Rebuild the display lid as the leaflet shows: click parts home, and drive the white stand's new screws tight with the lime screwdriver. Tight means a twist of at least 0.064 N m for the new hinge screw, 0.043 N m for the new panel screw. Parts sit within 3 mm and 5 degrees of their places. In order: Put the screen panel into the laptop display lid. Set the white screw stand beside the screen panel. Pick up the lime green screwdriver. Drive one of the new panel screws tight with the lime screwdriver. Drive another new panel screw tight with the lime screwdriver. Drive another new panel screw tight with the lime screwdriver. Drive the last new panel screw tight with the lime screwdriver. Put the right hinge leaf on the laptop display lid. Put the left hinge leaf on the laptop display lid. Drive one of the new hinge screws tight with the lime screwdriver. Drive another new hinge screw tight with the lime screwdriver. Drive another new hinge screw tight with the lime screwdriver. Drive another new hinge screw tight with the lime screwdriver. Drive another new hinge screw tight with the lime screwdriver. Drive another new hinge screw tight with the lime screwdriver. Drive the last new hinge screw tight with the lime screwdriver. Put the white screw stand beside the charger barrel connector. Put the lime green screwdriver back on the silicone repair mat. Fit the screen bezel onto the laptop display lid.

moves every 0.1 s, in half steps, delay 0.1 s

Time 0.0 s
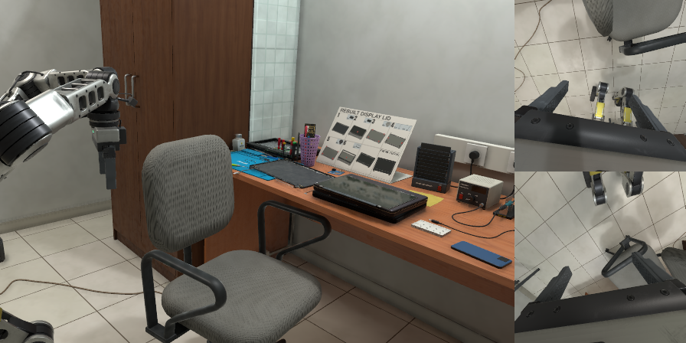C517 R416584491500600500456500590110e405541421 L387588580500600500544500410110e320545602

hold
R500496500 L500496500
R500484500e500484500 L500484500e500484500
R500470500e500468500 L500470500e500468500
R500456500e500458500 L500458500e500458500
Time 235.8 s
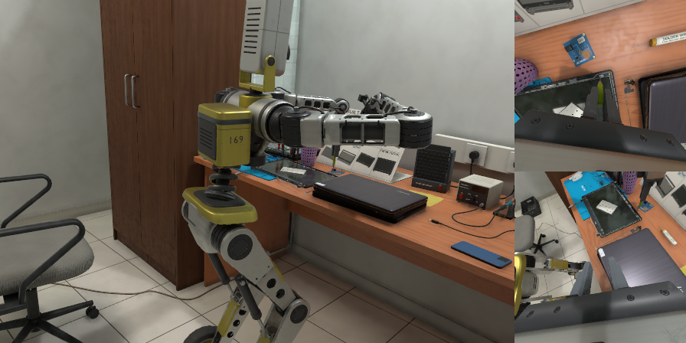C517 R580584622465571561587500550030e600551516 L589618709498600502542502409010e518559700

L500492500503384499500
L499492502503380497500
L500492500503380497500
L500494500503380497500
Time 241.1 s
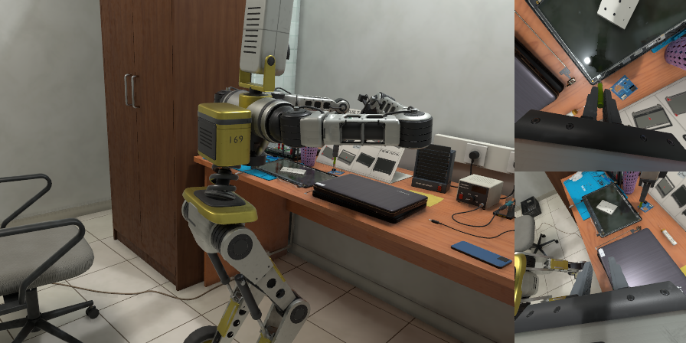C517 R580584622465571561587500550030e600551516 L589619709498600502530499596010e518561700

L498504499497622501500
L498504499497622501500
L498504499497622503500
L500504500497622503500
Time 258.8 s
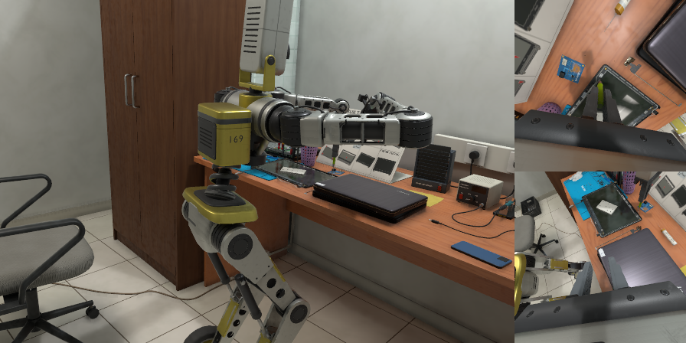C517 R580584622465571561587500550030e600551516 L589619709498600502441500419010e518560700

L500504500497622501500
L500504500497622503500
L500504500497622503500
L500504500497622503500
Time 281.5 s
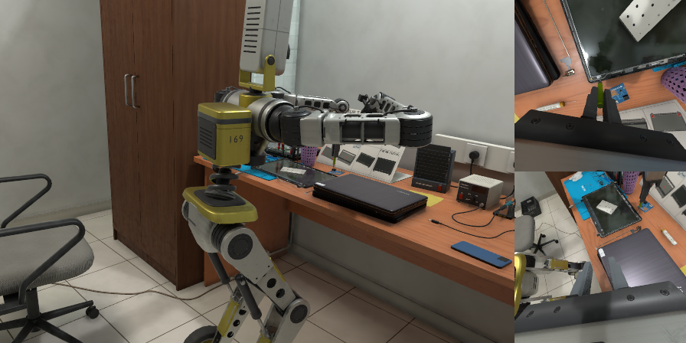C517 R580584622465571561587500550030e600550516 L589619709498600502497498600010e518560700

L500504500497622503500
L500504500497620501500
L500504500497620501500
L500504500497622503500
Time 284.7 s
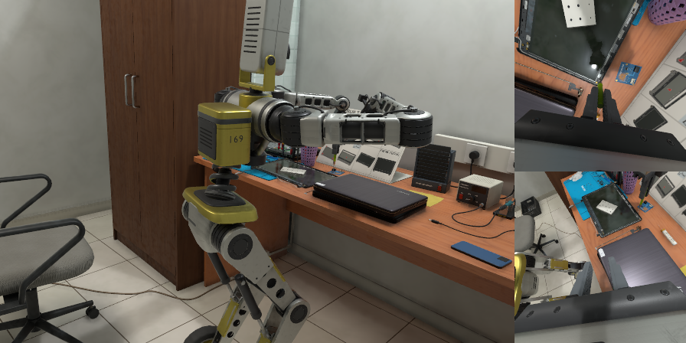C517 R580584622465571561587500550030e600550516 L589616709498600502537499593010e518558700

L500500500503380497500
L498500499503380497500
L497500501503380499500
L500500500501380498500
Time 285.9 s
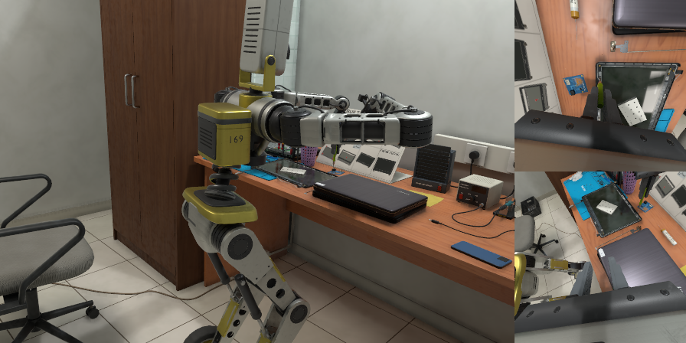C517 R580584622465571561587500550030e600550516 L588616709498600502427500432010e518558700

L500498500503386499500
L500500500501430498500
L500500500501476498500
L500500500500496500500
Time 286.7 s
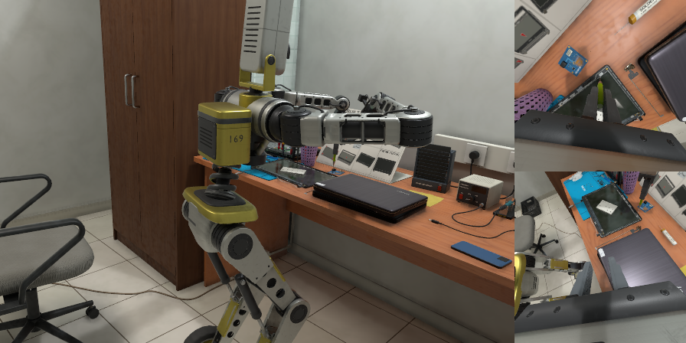C517 R580584622465571561587500550030e600550516 L589616709498600502483501401010e518557700

L500514500
L500514500
L500510500
L500508500
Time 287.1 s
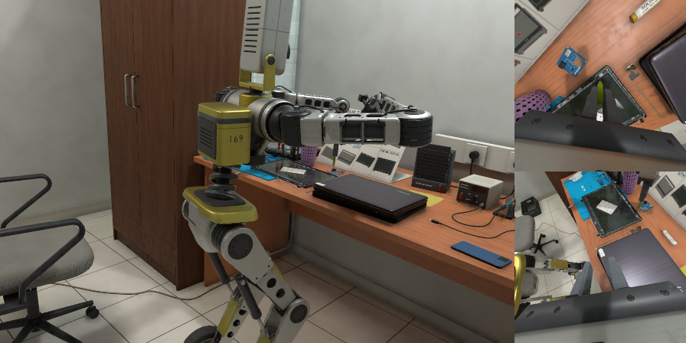C517 R580584622465571561587500550030e600550516 L589619709498600502483501401010e518559700

L500506500
L500504500
L500504500500510500500
L500504500500550500500
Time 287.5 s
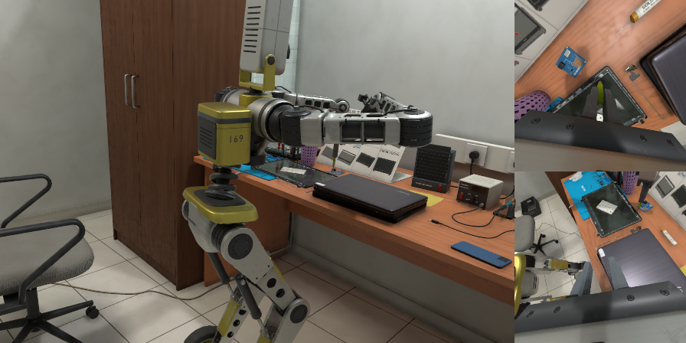C517 R580584622465571561587500550030e600550516 L589619709498600502481501402010e518559700

L499504502497594501500
L499504502497616503500
L499504502497620503500
L500504500499622502500
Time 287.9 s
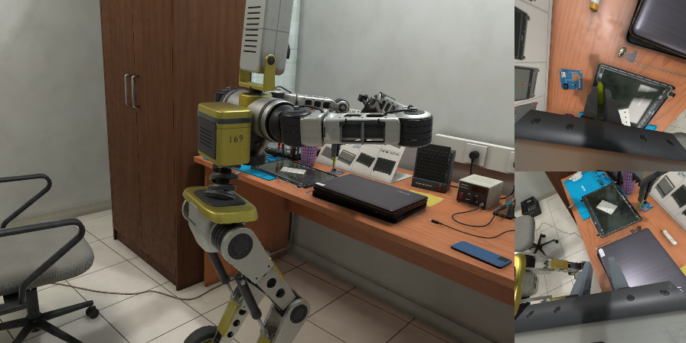C517 R580584622465571561587500550030e600550516 L589619709498600501417499444010e518559700

L500504500497622501500
L500504500497620501500
L500504500497620501500
L499504502499620504500
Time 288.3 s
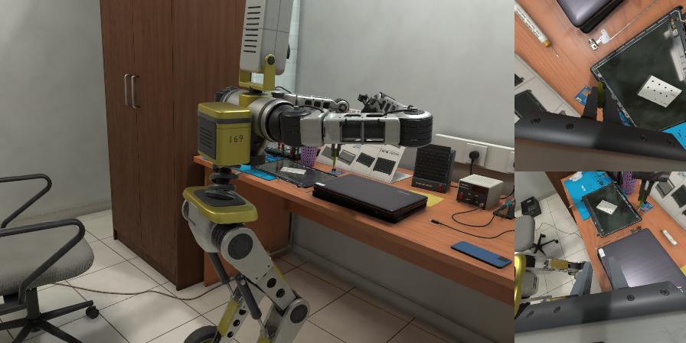C517 R580584622465571561587500550030e600550516 L589619709499600502405498530010e518559700

L499504502497622503500
L500504500497622503500
L500504500497620501500
L500504500497622501500
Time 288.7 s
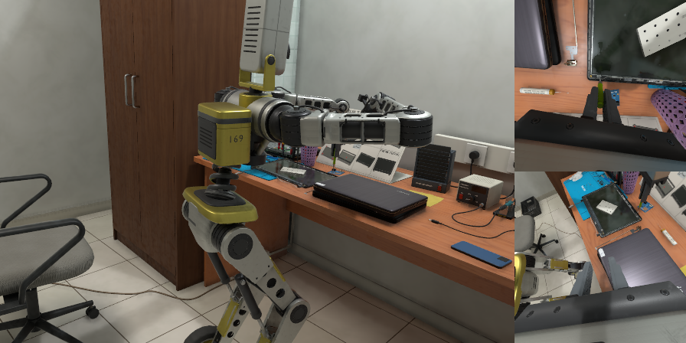C517 R580584622465571561587500550030e600550516 L589619709498600502464498593010e518560700

L502504501497622501500
L502504501497622503500
L500504500497622503500
L500504500497620501500
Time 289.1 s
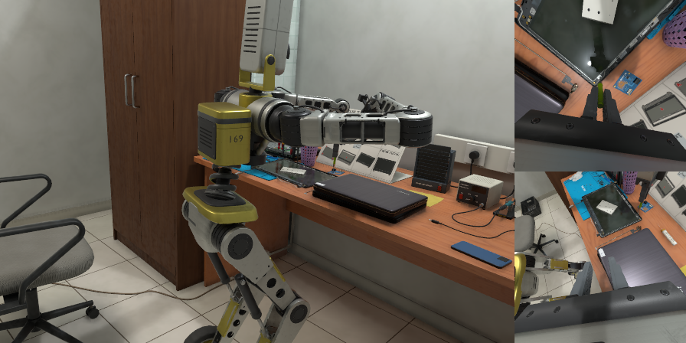C517 R580584622465571561587500550030e600550516 L589619709498600502551500586010e519560700

L500504500497620501500
L500504500497622501500
L500504500497622503500
L500504500497622503500
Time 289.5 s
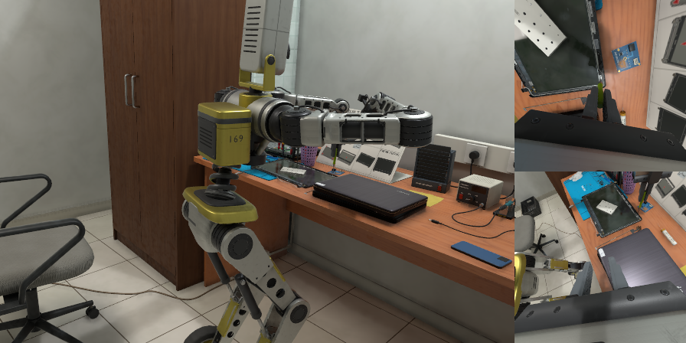C517 R580584622465571561587500550030e600550516 L589619709498600502599502514010e518560700

L500506500497622501500
L500506500497622501500
L500506500497622503500
L500506500499622504500
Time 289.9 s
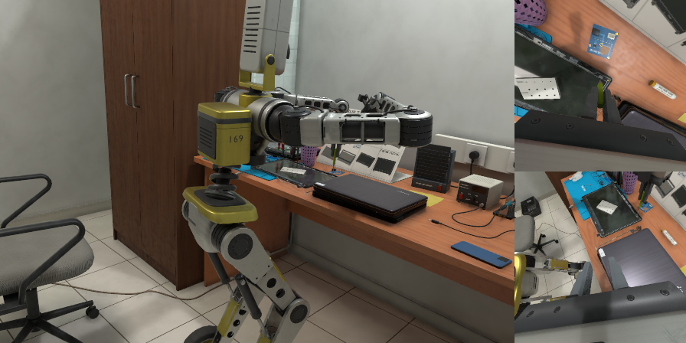C517 R580584622465571561587500550030e600550516 L589619709498600502572502431010e518560700

L500506500499614502500
L498506499497572501500
hold
hold
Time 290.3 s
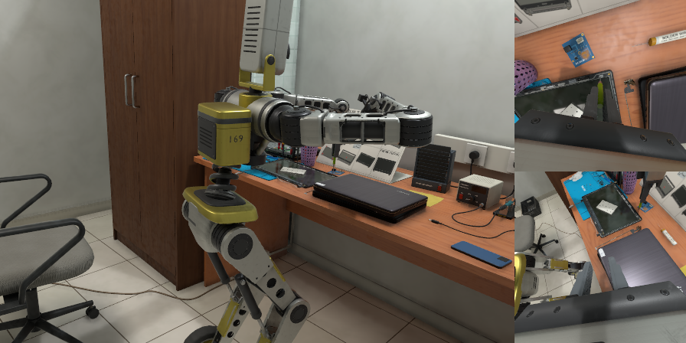C517 R580584622465571561587500550030e600550516 L589619709499600502526502404010e518560700

L500504500
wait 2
L500500500500490500500
L500494500500474500500e502486501
L500490500500446500500
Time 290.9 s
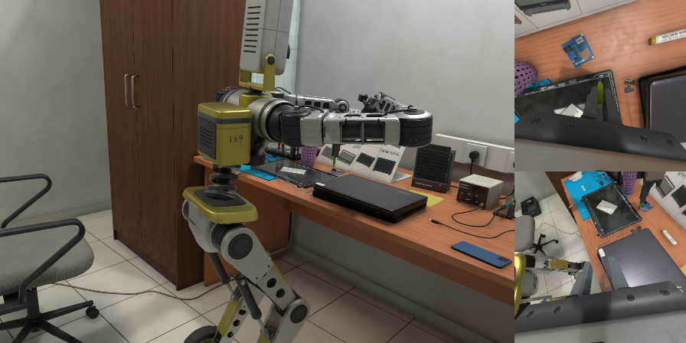C517 R580584622465571561587500550030e600550516 L589619709498600502531502405010e518559700

L503488499503418499500
L500490500503396499500
L500492500503386497500
L502492501503380497500
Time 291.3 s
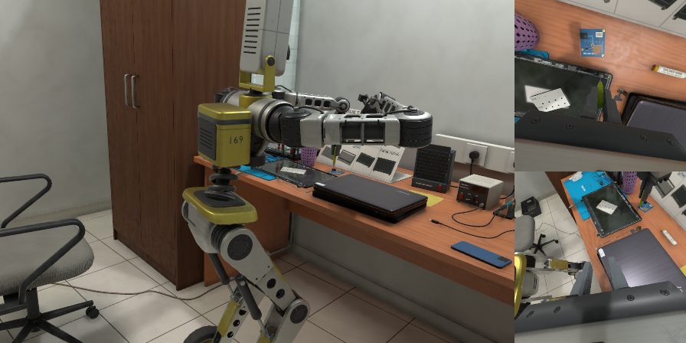C517 R580584622465571561587500550030e600550516 L589617709498600502582503443010e518558700

L502492501501380496500
L500494500501380498500
L500498500503380499500
L500500500503380499500
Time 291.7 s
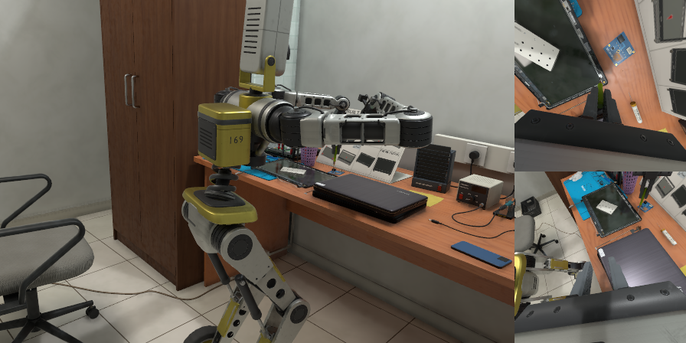C517 R580584622465571561587500550030e600550516 L589616709498600502592501539010e519557700

L500500500503378497500
L500500500503378497500
L500500500503380497500
L500500500503380499500
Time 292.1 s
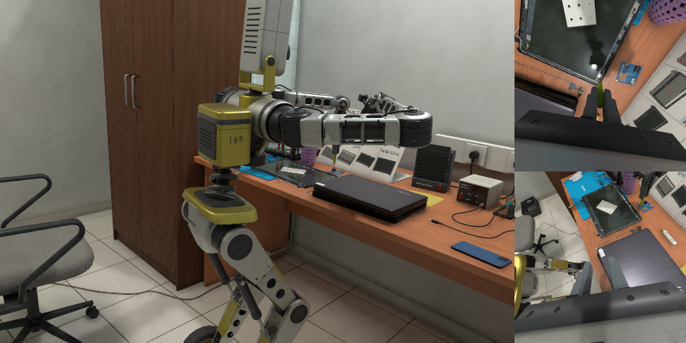C517 R580584622465571561587500550030e600550516 L589616709498600502537499593010e518557700

L499500502503380499500
L500500500503380499500
L500500500503380497500
L500500500503378497500
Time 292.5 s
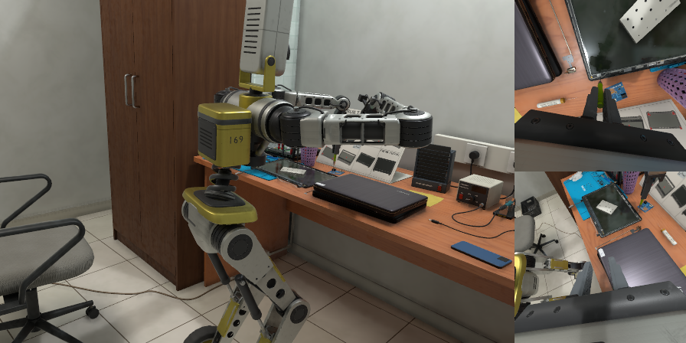C517 R580584622465571561587500550030e600550516 L589616709498600502451497587010e518558700

L498500499503378497500
L498500499501380498500
L500500500501380498500
L500500500503380499500
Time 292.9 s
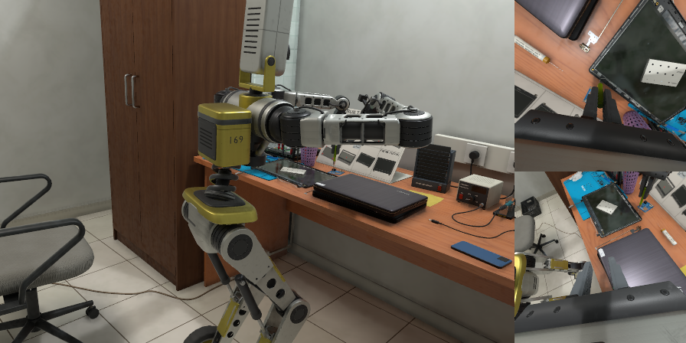C517 R580584622465571561587500550030e600550516 L589616709498600501401498515010e518558700

L500500500503380499500
L500500500503380499500
L500500500503378499500e500494500
L501502498503378499500
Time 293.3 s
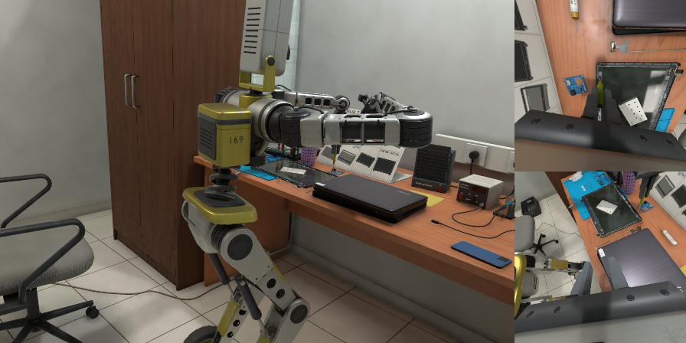C517 R580584622465571561587500550030e600550516 L589616709498600502426499432010e518557700

L501500498503388497500
L500502500503430499500
L499498502500474500500
hold
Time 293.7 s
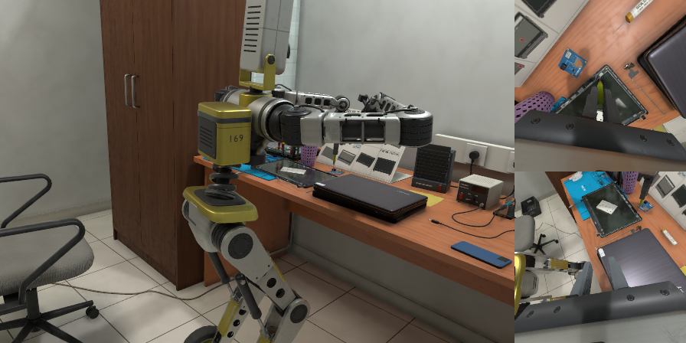C517 R580584622465571561587500550030e600550516 L589616709498600502482502402010e518557700

hold
hold
L492496493500504500500
L481490482500510500500
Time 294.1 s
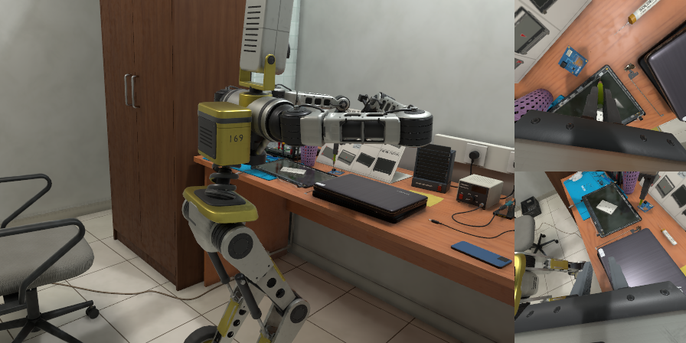C517 R580584622465571561587500550030e600550516 L588616709498600502482501402010e518557700

L458486463500520500500
L437488445500532500500
L419492430497540501500
L408496420497546501500e427488531
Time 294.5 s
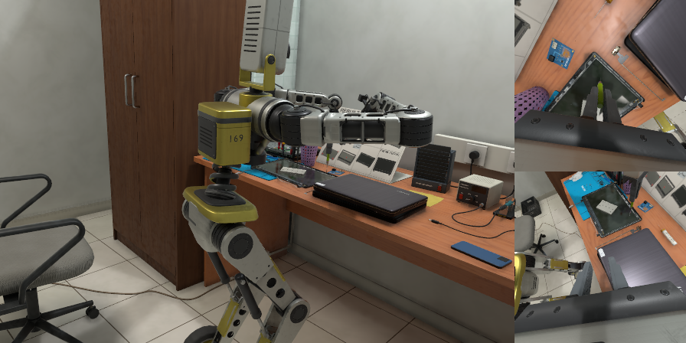C517 R580584622464571561587500550030e600550516 L576614698499600502461502408010e505555707

L405498415497548501500
L407500417499546504500
L421504431499540504500
L441508447497532501500
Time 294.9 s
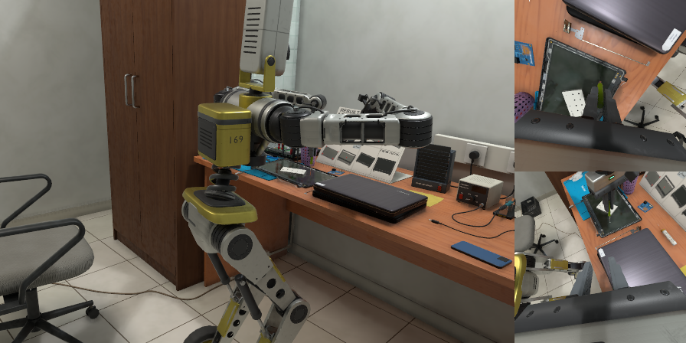C517 R580584622465571561587500550030e600550516 L557614681499600503433501425010e493554711

L465510468497518501500
L484510486499508502500
L495508496
hold
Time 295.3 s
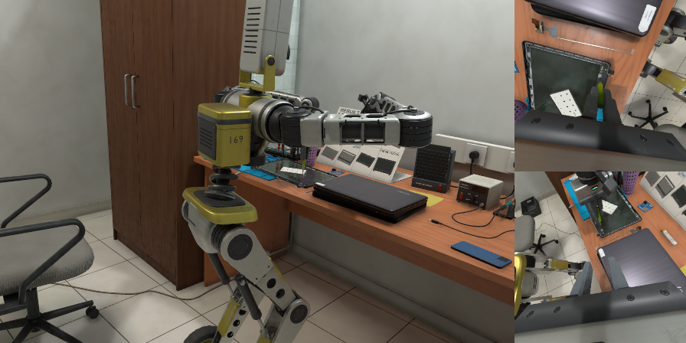C517 R580584622465571561587500550030e600550516 L552616677498600502427500431010e491555712

hold
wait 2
L497504501
L497508503
L496514505
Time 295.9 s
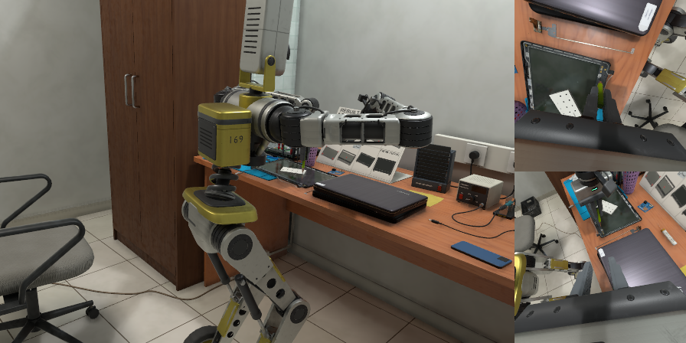C517 R580584622465571561587500550030e600550516 L551616677498600502427500431010e490555712

L496516505500502500500
L497512503
L499508502
L500506500
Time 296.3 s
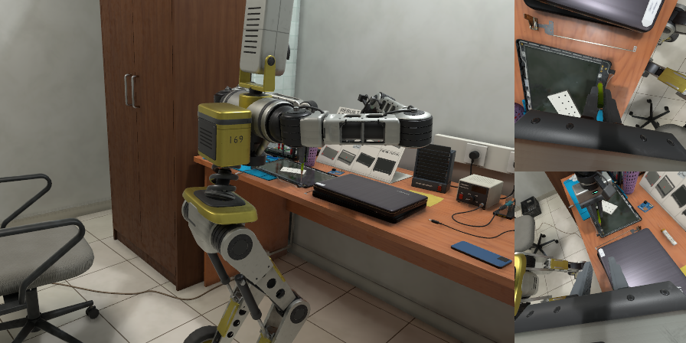C517 R580584622465571561587500550030e600550516 L551619678498600502427500432010e490557712

L500504500
L500504500
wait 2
L500504500498550499500
L500504500497600501500
